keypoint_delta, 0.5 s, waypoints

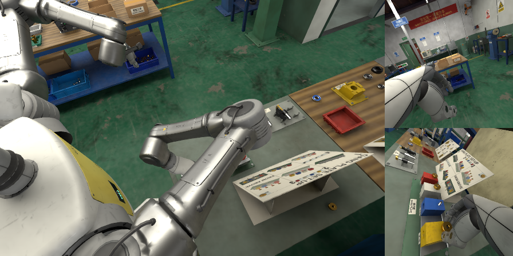R -74 772 272, 1 100 1, 97 0 -25, 21, tips 15 31 134, 26 67 135, 7 69 135, -11 46 60. L -307 522 714, 14 93 35, 48 24 -84, 33, tips 15 -26 134, 26 -75 135, 7 -75 135, -11 -43 71. Base. Camera 880, -7 84 54, 100 9 0

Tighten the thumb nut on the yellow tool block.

R501501500533499514465500484t502516495i498492497m500493498r500500500 L501499499503502496499499504t500500500i500500500r500500500 B500500500
